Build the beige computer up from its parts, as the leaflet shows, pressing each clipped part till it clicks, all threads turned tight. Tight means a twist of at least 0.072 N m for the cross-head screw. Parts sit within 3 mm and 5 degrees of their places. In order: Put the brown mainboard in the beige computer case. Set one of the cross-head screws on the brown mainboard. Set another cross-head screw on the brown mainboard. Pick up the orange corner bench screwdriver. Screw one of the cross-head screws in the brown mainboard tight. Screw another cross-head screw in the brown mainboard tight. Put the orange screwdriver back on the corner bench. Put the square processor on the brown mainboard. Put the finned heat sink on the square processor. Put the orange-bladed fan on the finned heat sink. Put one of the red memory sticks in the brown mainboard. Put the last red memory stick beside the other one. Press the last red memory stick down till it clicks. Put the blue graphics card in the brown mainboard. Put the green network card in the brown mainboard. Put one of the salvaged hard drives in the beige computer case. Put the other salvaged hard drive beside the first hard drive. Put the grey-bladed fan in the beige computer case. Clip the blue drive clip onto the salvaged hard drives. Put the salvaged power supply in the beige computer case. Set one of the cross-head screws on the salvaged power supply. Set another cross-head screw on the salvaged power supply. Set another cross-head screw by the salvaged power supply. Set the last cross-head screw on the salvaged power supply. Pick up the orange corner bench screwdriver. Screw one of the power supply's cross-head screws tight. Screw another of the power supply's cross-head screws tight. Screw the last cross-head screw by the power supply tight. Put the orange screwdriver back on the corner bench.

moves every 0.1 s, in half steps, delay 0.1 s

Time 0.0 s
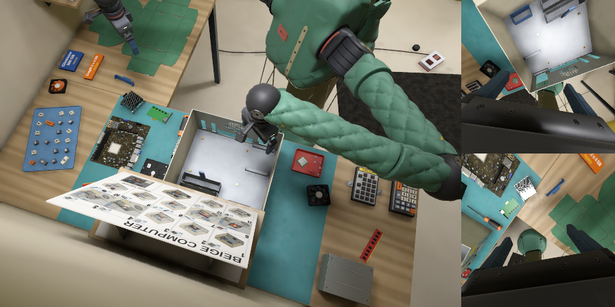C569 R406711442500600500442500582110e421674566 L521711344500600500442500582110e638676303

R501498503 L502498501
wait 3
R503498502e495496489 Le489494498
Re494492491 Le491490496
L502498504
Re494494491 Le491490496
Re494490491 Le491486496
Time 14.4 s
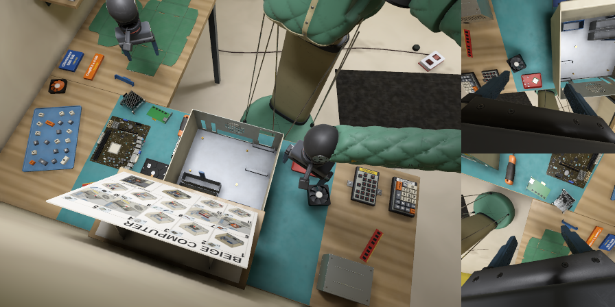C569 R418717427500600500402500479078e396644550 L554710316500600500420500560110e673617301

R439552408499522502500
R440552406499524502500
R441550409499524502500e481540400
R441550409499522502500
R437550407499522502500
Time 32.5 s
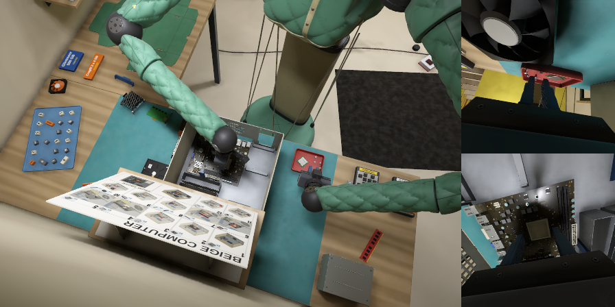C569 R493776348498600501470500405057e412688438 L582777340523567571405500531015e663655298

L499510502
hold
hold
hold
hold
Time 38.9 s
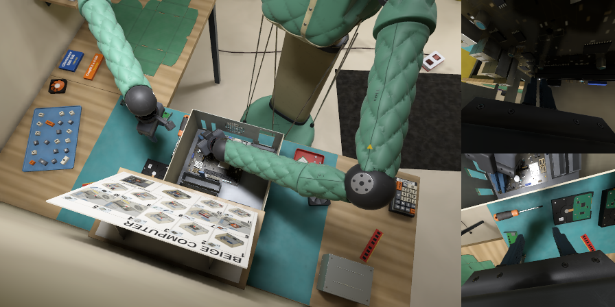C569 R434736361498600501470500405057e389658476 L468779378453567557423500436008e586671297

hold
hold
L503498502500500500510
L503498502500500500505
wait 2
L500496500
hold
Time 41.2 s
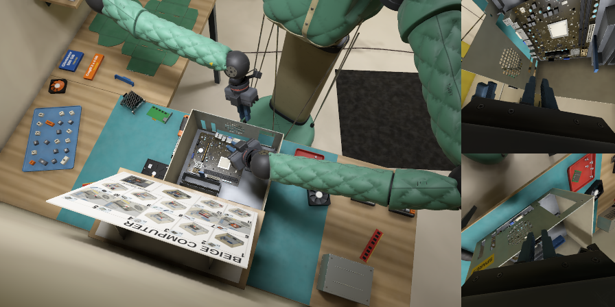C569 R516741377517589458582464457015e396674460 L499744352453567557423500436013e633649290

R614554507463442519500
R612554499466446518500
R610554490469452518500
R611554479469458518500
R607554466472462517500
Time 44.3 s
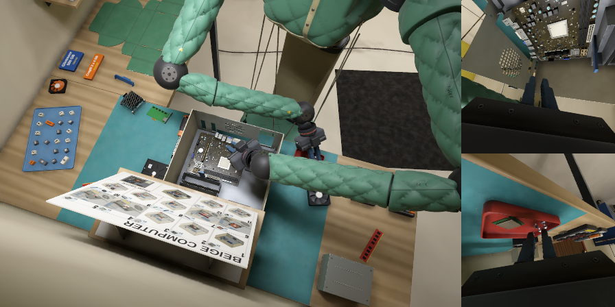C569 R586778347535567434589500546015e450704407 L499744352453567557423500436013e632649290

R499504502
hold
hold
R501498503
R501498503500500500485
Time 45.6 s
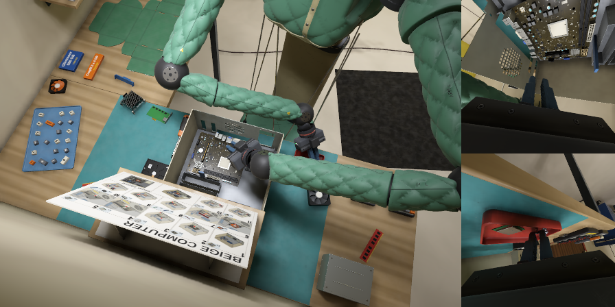C569 R586780347535567434589500546008e450706407 L499744352453567557423500436013e633649290

R492434502 L527436446474522492500
R479406495500502500500 L533418430468528490500e511414495
R468392493 L535422430466530489500e509418497
R458382491500502500500 L534416429466530489500e509420501
R453386490499504502500 L534418429467528488500e505428503
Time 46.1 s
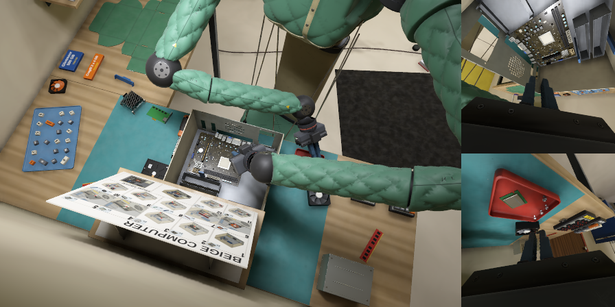C569 R582763346534567434589499546008e444695404 L505730339467580549412493452013e636632289

R441394484499506502500 L534418429467528488500e504432505
R427404479500508500500 L535418427466530489500e510434507
R409424474500512500500 L535418427465530488500e509436508
R398444472500514500500 L534418429467528488500e506444509
R388462470500514500500 L532414428467530488500e508444510
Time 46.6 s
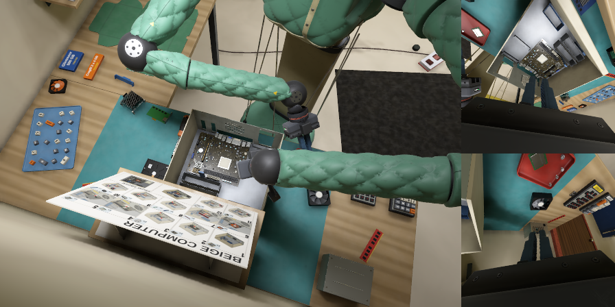C569 R565737341530567432592500540008e429674405 L514710319485594530403491479013e640613291

R386484469500514500500 L532416428467530488500e505448511
R388514470497510501500 L533420430469528489500e507452512
R397542474497506501500 L526430440472522491500
R403568475 L519450457480516494500
R415578476 L510472478489510495500
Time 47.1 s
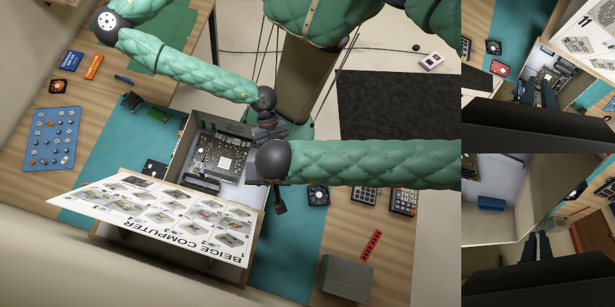C569 R536737332523567429595500530008e413666421 L522690301498600505400498505013e645599295

R416586477 L507486490
R418582478
R417584480
R420584482 L499496504
R449570490
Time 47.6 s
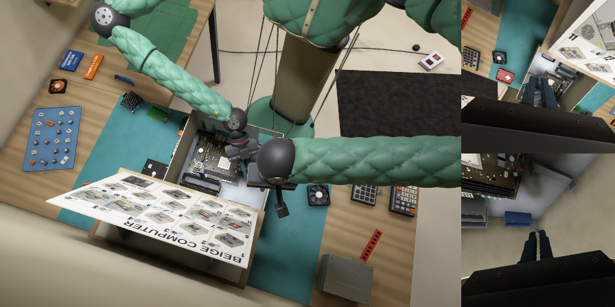C569 R513760326522567429595500530008e408672433 L524687297500600500400500509013e646597295

R473560496
R492536502
R496518502
R499506502
hold
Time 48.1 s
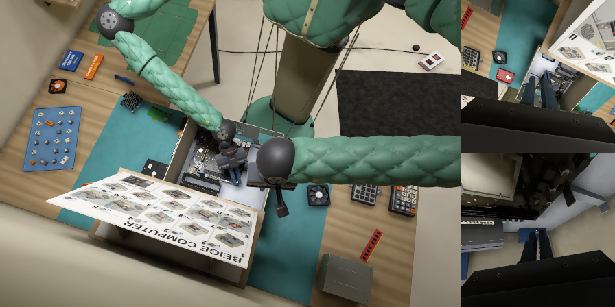C569 R506773324522567429595500530008e408679436 L524687297500600500400500509013e646597295

hold
hold
hold
R498512503
R497526505
R498526506
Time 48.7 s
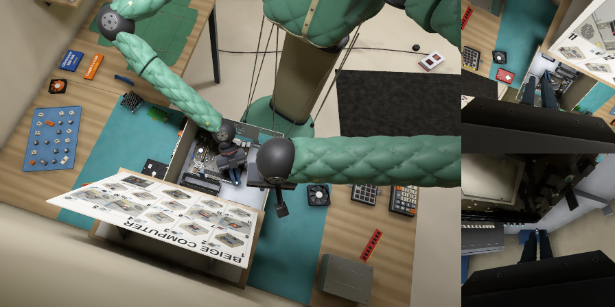C569 R505776324522567429595500530008e409680436 L524687297500600500400500509013e646597295

R499518504
hold
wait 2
R499498504
R499494504
hold
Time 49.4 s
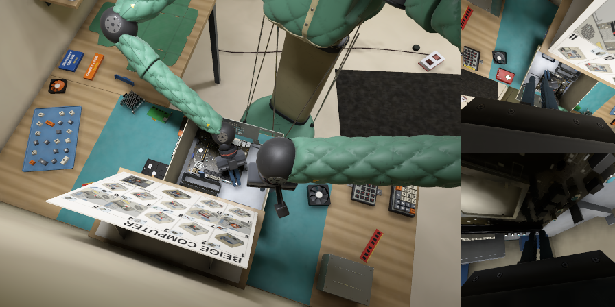C569 R505779324522566429595500530008e410683437 L524687297500600500400500509013e646597295

hold
R499500504
R499504504
hold
hold
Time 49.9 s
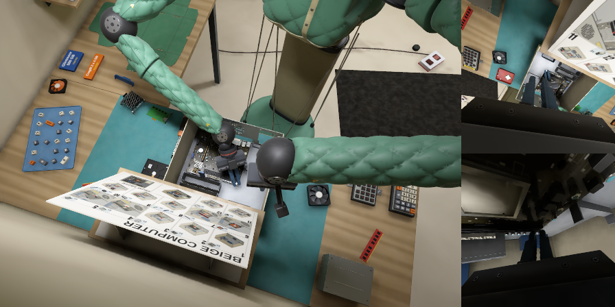C569 R505779324522566428595500530008e409683438 L524687297500600500400500509013e646597295

hold
hold
R498498503
R498496503
R498494503
hold
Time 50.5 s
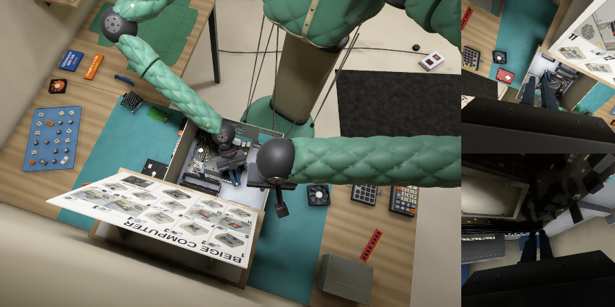C569 R505779324523566429595500530008e409683437 L524687297500600500400500509013e646597295

R498500503
R499504504
hold
hold
hold
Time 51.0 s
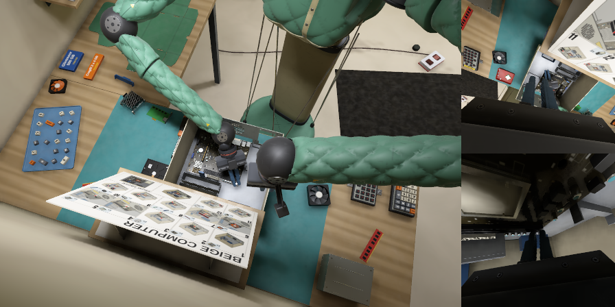C569 R505779324522566428595500530008e409683438 L524687297500600500400500509013e646597295

R499498504
R499496504
R499494504
hold
R499500504
R499504504
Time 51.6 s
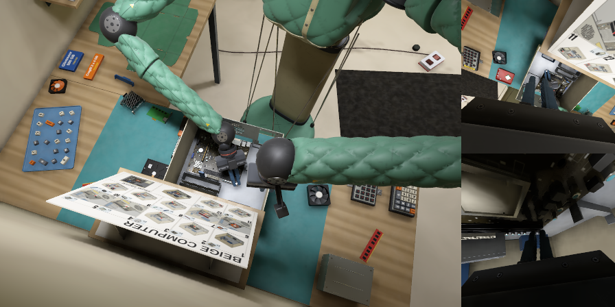C569 R505778324522567429595500530008e409683437 L524687297500600500400500509013e646597295

hold
hold
R499498504e506500492
R499496504e504498491
R501494503e504496491
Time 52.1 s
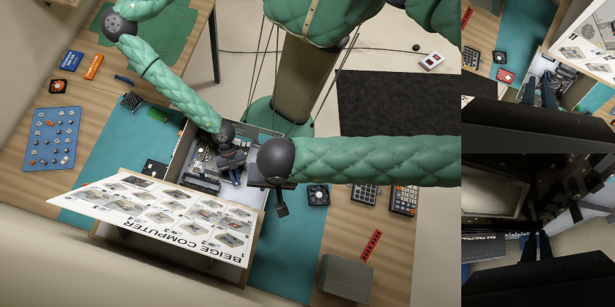C569 R505779324522566428595500530008e409683438 L524687297500600500400500509013e646597295

R501496503e505498489
R501500503e507502490
R501504503e507504490
R501502503e506504492
Re506502492
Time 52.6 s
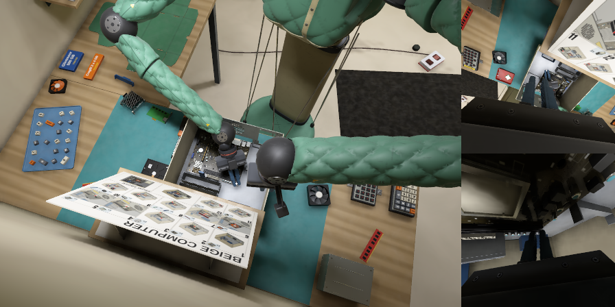C569 R505779324522566429595500530008e410683438 L524687297500600500400500509013e646597295

hold
hold
R501496503
R501494503
hold
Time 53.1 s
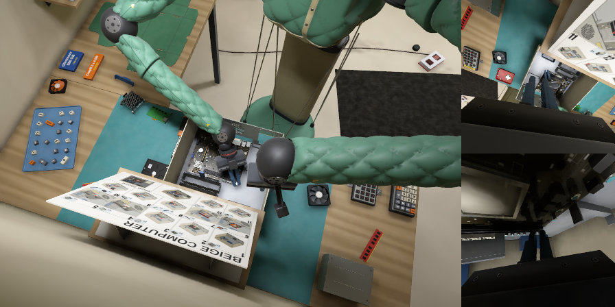C569 R505779324522567429595500530008e410683438 L524687297500600500400500509013e646597295

hold
R501498503500500500500
R501502503
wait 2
R501502503
hold
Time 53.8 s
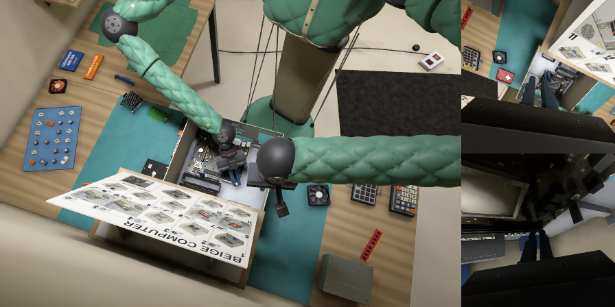C569 R505779324522567429595500530008e410683437 L524687297500600500400500509013e646597295

R501504503
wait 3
R501502503
hold
hold
R499502504500500500510
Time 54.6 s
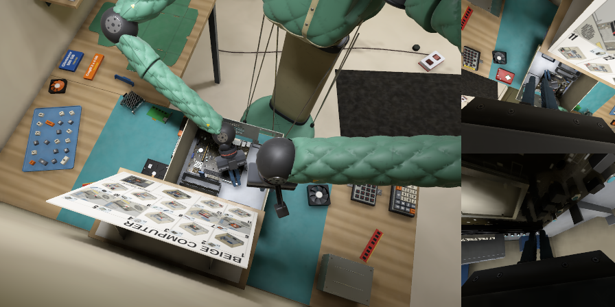C569 R505779324522567429595500530008e410684438 L524687297500600500400500509013e646597295

R499502504500500500506
hold
hold
R497488508
R493468517503502499500
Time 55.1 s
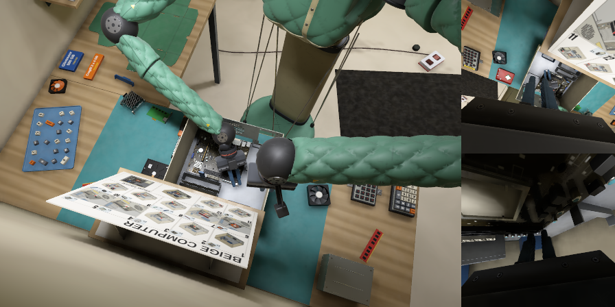C569 R505779324522567429595500530014e410684438 L524687297500600500400500509013e646597295

R483442532509510494500
R472418549517520485500
R461404561521528480500 L486506524498514499533
R458400566523532480500 L459522557499542497500
R456408569525532478500 L438534581501564496500e397506481
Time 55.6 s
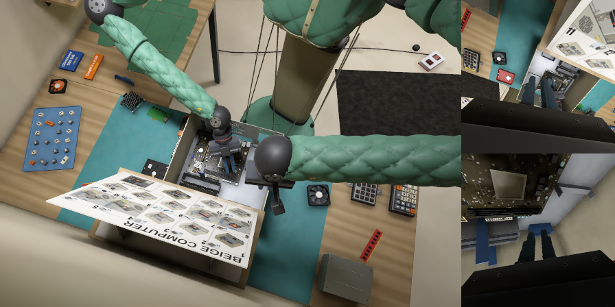C569 R498761335519573434598487514014e401671444 L522688300501600500401501516013e644597295

R450410570525532478500 L431538588500570493500e384506482
R445422574523532480500 L434538586500570493500e386514486
R442430582524532482500 L438538588502570494500e386520490
R438444588523532484500 L439536587503570495500e384518496
R430454593522532486500 L437538590503570495500e380522499
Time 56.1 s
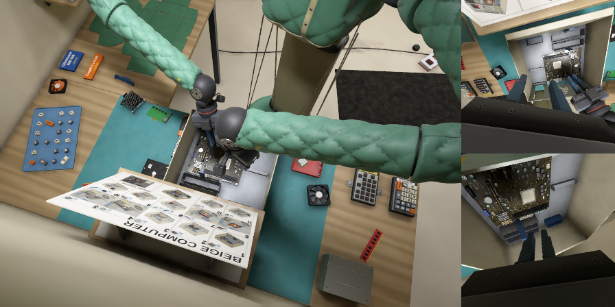C569 R484741354515582446593470480014e391652461 L504699322506600499431505572046e618599292

R426464595521532487500 L435538589503570495500e377528504
R423470595519532489500 L435538589503570495500e375530510
R422474597519532489500 L436538587504570493500e376534515
R422476597519532489500 L436540587507570493500e377536521
R424474594518532491500 L438538584507568493500
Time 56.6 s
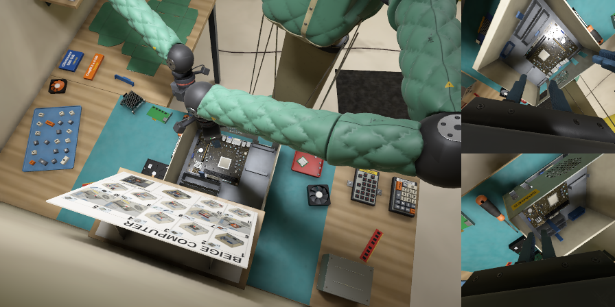C569 R464733379511589457579466450014e385641492 L487709345511599497488504599046e587603294

R426474595518532491500 L440538585506570494500
R426474595518532491500 L441538583508570496500
R426472595518532491500 L440538585509570494500e387546542
R428472592517532492500 L438536584509568494500e391544547
R423472595519534493500 L436538587510570492500e389550553
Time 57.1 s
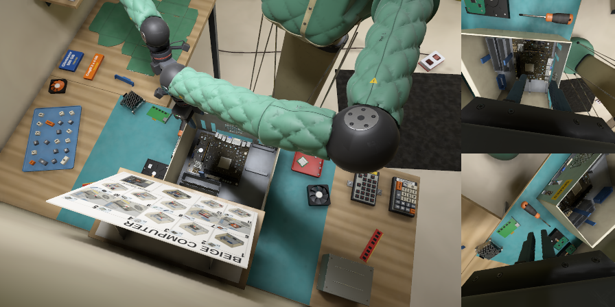C569 R444726404508594468558470424014e388635525 L470720367515599496550496586046e559613302

R424474594517534497500 L438538584510568492500e397556556
R424474594516534498500 L439538582510568492500e401550561
R427474593516534498500 L445546571510568492500e410554562
R426472592517536500500 L451554558512568493500e422560558
R424472594517536500500 L461568536513570492500
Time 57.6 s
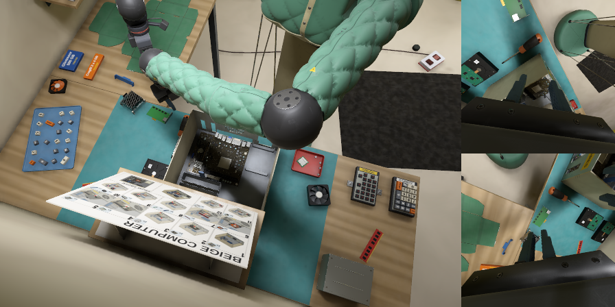C569 R424720429504598480530480407014e398633556 L453732388520598494590484539046e533624317

R426470592517534500500 L472578510513568492500
R426472592516534501500 L480588494513566492500
R426472592516534501500 L486586485512560493500e476568528
R429474590514534500500 L492568487511546495500e476554528
R434474583514532500500 L497542491507530497500
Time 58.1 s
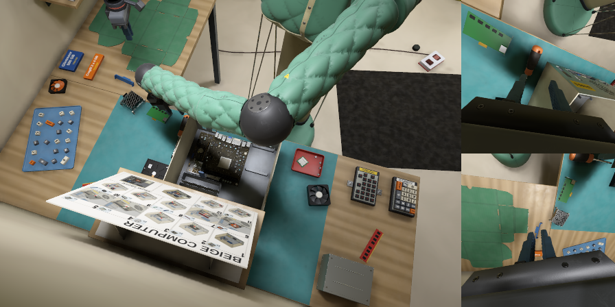C569 R404713453500600493499493400014e412635579 L446754390524597492595474481046e523641325

R450480567512524501500 L501520496503516499500
R470484540507514500500 L501504498
R487492520504508501500
hold
Re492506490
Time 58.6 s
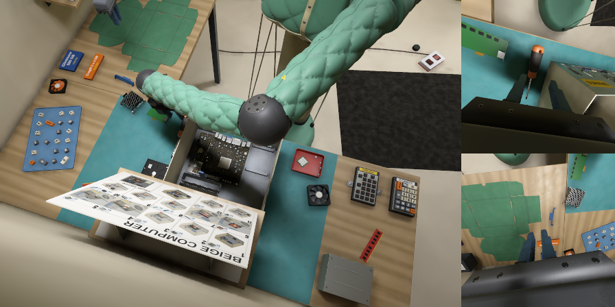C569 R394710466500600500483500401014e420636588 L445758389525597492592474471046e522645327

R503496499
hold
hold
hold
hold
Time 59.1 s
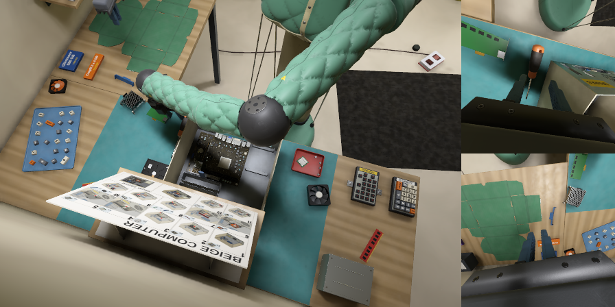C569 R394710466500600501483501401014e420637588 L445758389525597492592474471046e522645327

R507496497 L504496498
hold
hold
L504498501
hold
L504500501
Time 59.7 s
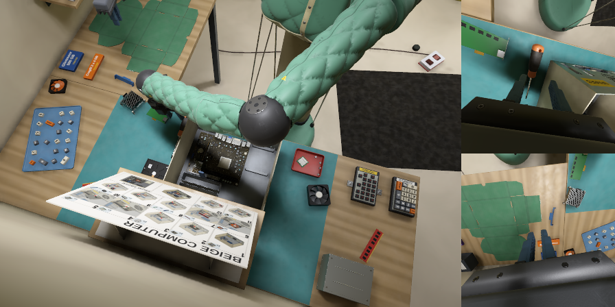C569 R394710465500600501483501401014e420637588 L445758389525597492592474471046e523645326

L506526499
L508556498
R503496499 L508574498e486558524
L508576498e489554524
L512568496e490552522
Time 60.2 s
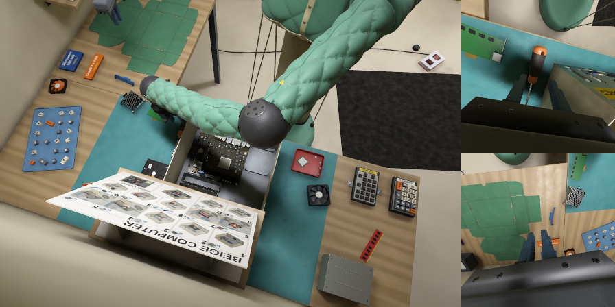C569 R394710465500600501483501401014e420636588 L446768388525597492592474471046e522651328

L514556497500500500500e496546517
L514540497e494536515
L510524500
L507508497
hold
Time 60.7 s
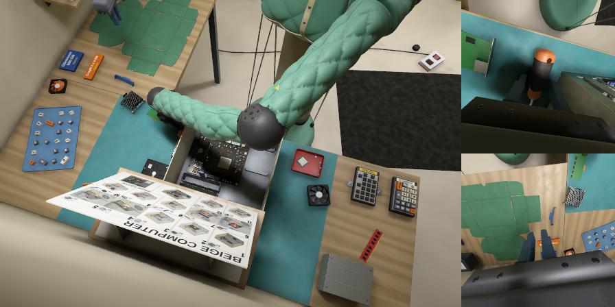C569 R394709465500600501483501401014e420637588 L448782388525596492592474471046e522660330

L503498499
L502498501500500500460
L502498501500500500460
L503498499500500500460
L503498499500500500460
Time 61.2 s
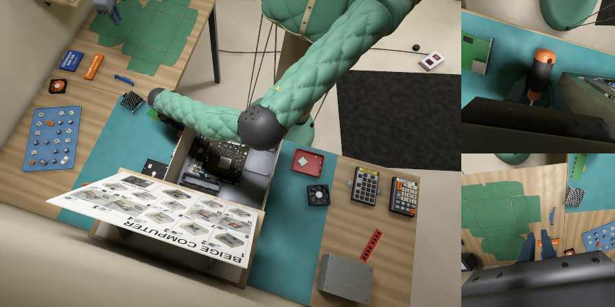C569 R394710465500600501483501401014e420637588 L449782387525596492592474471034e522660330

L504498501500500500490
L504498501500500500490
L504498501500500500490
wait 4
R527484467501526496533 L502472501502500501500
R548474436501552488500 L498444499502496504500
R559468419500560486500 L483420486512480511500e527470467
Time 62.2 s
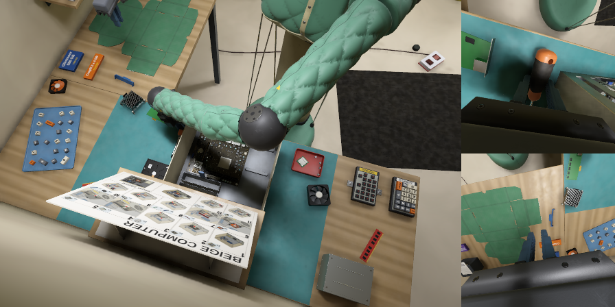C569 R397708461502600500471501404014e418636586 L449779388525597493592474471032e523659329

R558468421502562487500 L469408479524464518500e548478450
R558468421502562487500 L459400472531456526500e566490441
R560468422500562486500 L453396470534452528500e576500441
R560466422500564486500 L450394471534448528500e574504448
R557468423503564485500 L450394471534448528500e572510454
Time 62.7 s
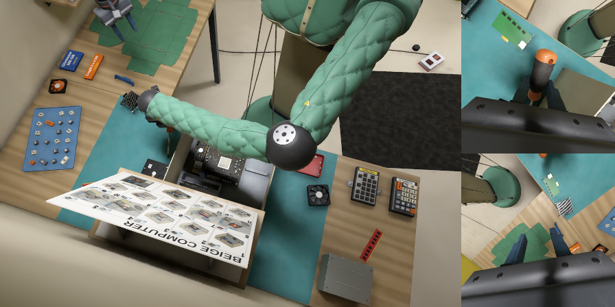C569 R411700440514599497425509435047e405632569 L438755381503598521600496502032e538652315

R556468422506562485500 L450392471535448531500e571514459
R556468422507562483500 L455392470536448529500e571520463
R557468423507560483500 L472392481540450527500e571518466
R558468421510562482500 L492388494543452526500
R559468419511562481500e467478413 L523392513545456523500
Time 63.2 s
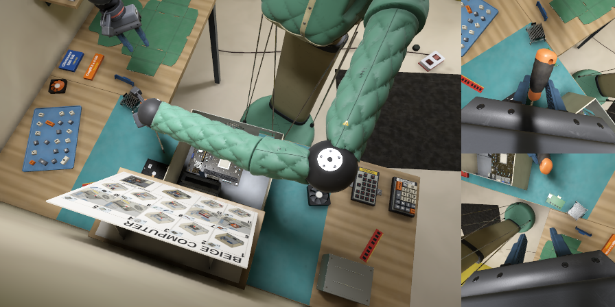C569 R425693419525596491404523486047e395627550 L427727375465583544587511548032e558653303

R559466419511560481500e471476410 L550400529545462519500
R557466423512558482500e475478413 L566410542543468515500
R555468426512558482500e479480413 L575420550540474513500
R550472430511556481500 L573430549537478510500
R544474438508548484500 L564442541532482510500
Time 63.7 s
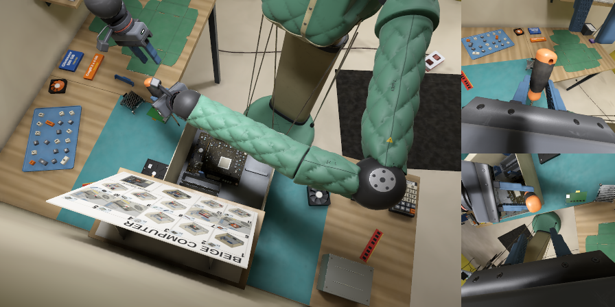C569 R440685398535593486416537540047e389621529 L441704383439557555566498575032e583656294

R532480456505534489500 L545456530524488507500
R520488475504520493500 L528474519514494505500e523514499
R510494490 L514488512
hold
hold
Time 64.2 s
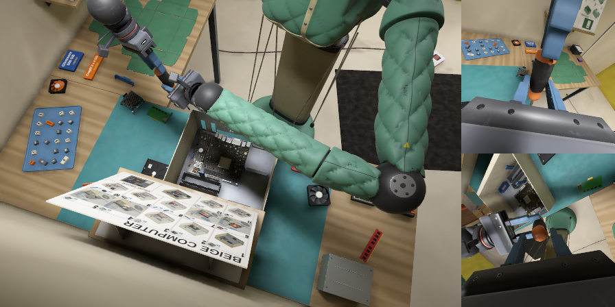C569 R445682389538591482430541559047e387619519 L449696388433546558561489579032e594658292

hold
hold
hold
hold
R504496501 L506498502
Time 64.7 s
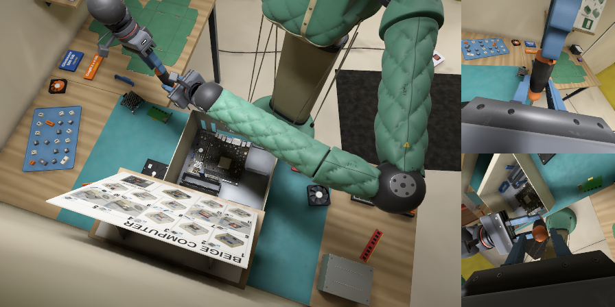C569 R445682389538591482430541559047e387619519 L449696388433546558561489579032e594658292

hold
hold
hold
R512516501497502501500
R520536499496502502500 L503496502
R521540497
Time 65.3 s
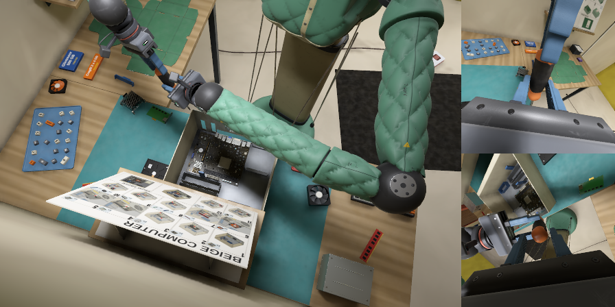C569 R446685389538591481431542559047e387619519 L450697388433546558561489579032e595658292

R519536496497500501500e496508478
R515526496
R514520497
R510510500
hold
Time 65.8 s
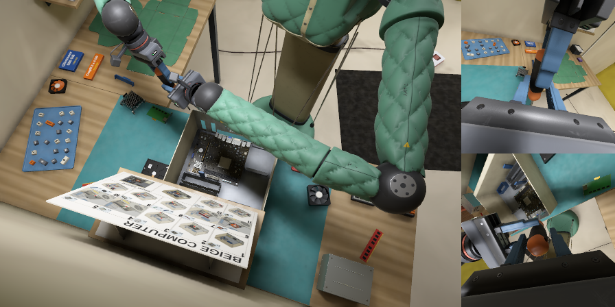C569 R450693388537590479431542558047e386621517 L449697388433546558561489579032e594658292

hold
R503496499500500500460
R503496499500500500460
R504498501500500500460
R504498501500500500464
hold
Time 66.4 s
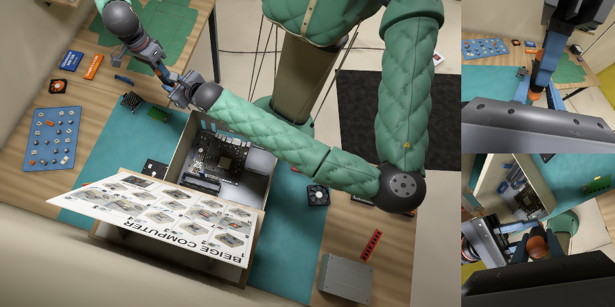C569 R450693388537590479431542558032e386622516 L450697388433546558561490579032e595658292

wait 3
L503496502500498500518
hold
hold
L503498502
hold
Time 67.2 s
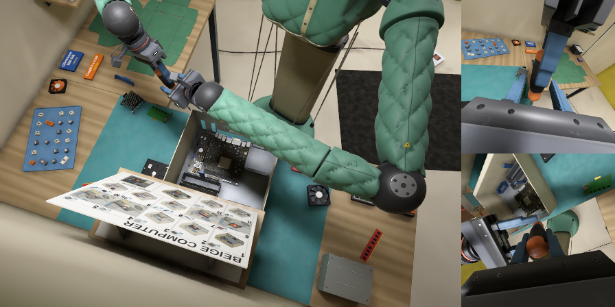C569 R450693388538590479431542558032e386622516 L450696388433546557560489579050e595658292

hold
L517488492
R503496502 L541472472
L561466452499500497500
L575476442499498494500e582482490
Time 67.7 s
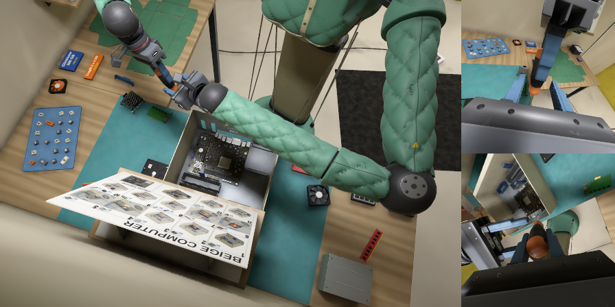C569 R450693388538590479431542558032e386622516 L454693384432547557560489579050e599657291

R515504488494478508500 L583496438496496488500e582478493
R530516470482440519500 L586520433492494480500e581474495
R543528454473412525500 L590536428491492474500e582474497
R548530448470404526500 L591542426492490473500e578480502
R548530448470402526500 L593540427492490473500e579480505
